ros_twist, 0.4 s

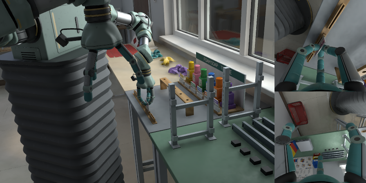R 436 -285 400, 0 0 -100, 0 100 0, 142, tips 0 -82 147, 71 41 147, -71 41 147. L 243 331 50, 0 0 -100, -16 99 0, 0, tips 0 9 145, 8 -5 147, -6 -1 145. Base. Camera 792 -807 620, -43 82 -37, 90 43 -9

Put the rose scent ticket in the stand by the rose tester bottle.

right_twist: {linear: {x: 0.000, y: 0.000, z: 0.000}, angular: {x: 0.00, y: 0.00, z: 0.00}}
right_gripper: {position: 0.142}
right_thumb: {thumb_x: 0.000, thumb_y: 0.000, thumb_z: 0.000}
right_index: {index_x: 0.000, index_y: 0.000, index_z: 0.000}
right_middle: {middle_x: 0.000, middle_y: 0.000, middle_z: 0.000}
left_twist: {linear: {x: 0.025, y: 0.087, z: 0.093}, angular: {x: 0.00, y: 0.00, z: 0.00}}
left_gripper: {position: 0.000}
left_thumb: {thumb_x: 0.000, thumb_y: 0.000, thumb_z: 0.000}
left_index: {index_x: -0.001, index_y: 0.003, index_z: -0.001}
left_middle: {middle_x: 0.000, middle_y: 0.000, middle_z: 0.000}
cmd_vel: {linear: {x: 0.000, y: 0.000}, angular: {z: 0.000}}
